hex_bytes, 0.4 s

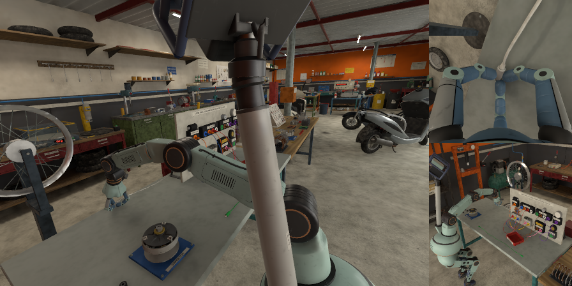R -492 520 802, -25 95 19, 75 32 -58, 10, tips 0 -16 132, 9 7 131, -11 5 130. Base. Camera 1333, -1 28 96, 100 5 0

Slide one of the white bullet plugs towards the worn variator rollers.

7D181D7E48027FB7F3FFF8008008008017F2801800800800800800800
